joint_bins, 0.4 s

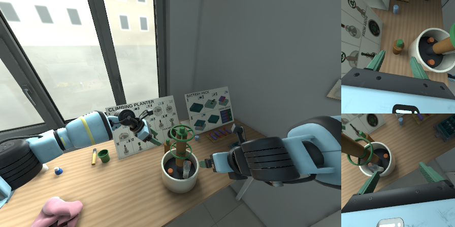R joints 140 47 -116 138 -118 69 91, 450 -169 206, 55 8 -83, 13 -99 -1, 108. L joints 105 29 -86 74 -77 53 -35, 641 72 140, 21 -59 -78, -95 -32 -1, 68. Torso joints 433. Base. Camera 189 -1 567, 86 0 -52, 0 -100 0

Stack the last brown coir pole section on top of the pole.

120 137 120 119 117 120 117 250 127 128 128 127 128 128 128 159 129 128 128 128
